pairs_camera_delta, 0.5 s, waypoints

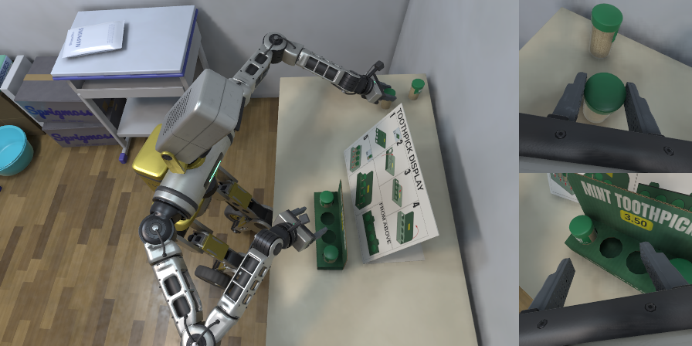R 160 143 1070, 66 -19 73, 64 64 -42, 79. L 492 -302 1342, 86 8 50, 19 86 -48, 44. Base. Camera 1172, -11 -46 -88

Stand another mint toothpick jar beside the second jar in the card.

R: position x=+0 y=+0 z=+0 | L: position x=-18 y=-5 z=-42 rotation rx=+1.6 ry=+6.5 rz=+12.6 grip=-10 | base forward=+0 left=+0 turn_left=+0.0
